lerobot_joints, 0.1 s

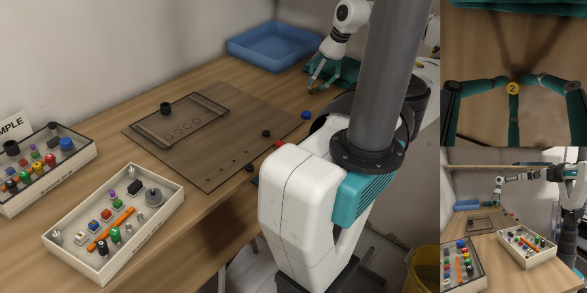R joints 89 96 -94 75 -80 68 -2, 447 -682 25, 25 4 -97, -90 37 -22, 19, tips 0 -15 201, 15 9 200, -14 8 201. Torso joints 318. Base. Camera -127 376 711, 54 -55 -64, -71 -70 0
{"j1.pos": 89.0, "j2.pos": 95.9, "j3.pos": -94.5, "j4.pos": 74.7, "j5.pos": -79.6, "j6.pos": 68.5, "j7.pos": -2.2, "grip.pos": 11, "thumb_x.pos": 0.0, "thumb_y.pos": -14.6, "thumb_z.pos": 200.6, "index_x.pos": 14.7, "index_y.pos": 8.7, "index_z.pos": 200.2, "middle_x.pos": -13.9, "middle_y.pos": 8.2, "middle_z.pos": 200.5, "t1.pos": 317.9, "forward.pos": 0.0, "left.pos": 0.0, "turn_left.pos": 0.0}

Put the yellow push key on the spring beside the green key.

{"j1.pos": 89.1, "j2.pos": 95.9, "j3.pos": -94.5, "j4.pos": 74.7, "j5.pos": -79.6, "j6.pos": 68.5, "j7.pos": -2.2, "grip.pos": 2, "thumb_x.pos": 0.0, "thumb_y.pos": -7.8, "thumb_z.pos": 197.5, "index_x.pos": 7.3, "index_y.pos": 3.7, "index_z.pos": 196.6, "middle_x.pos": -5.5, "middle_y.pos": 3.2, "middle_z.pos": 196.9, "t1.pos": 317.9, "forward.pos": 0.0, "left.pos": 0.1, "turn_left.pos": 0.0}
